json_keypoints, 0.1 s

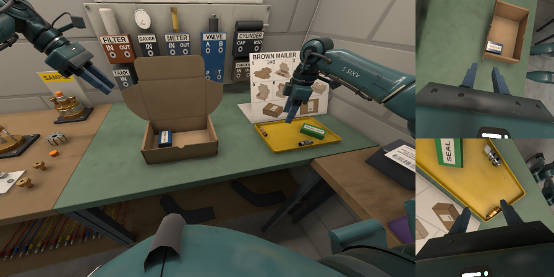R 488 -416 105, 0 -1 -100, -86 50 0, 67. L 600 195 221, 2 -53 -85, -100 1 -3, 34. Base. Head -13 42. Camera 110 -18 395, 72 -16 -67, -22 -98 0
{"right": {"points": [487.8, -415.5, 224.9, 525.6, -438.1, 105.0, 450.1, -394.2, 104.8]}, "left": {"points": [597.9, 258.6, 322.3, 573.1, 194.8, 220.1, 626.7, 194.2, 221.5]}, "base": [0.0, 0.0, 0.000], "head": [-0.219, 0.740]}

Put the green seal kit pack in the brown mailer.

{"right": {"points": [481.6, -462.6, 217.5, 516.7, -489.1, 97.7, 446.5, -437.2, 97.4]}, "left": {"points": [598.0, 258.5, 322.2, 573.2, 194.9, 220.0, 626.8, 194.2, 221.4]}, "base": [0.1, 0.0, 0.000]}
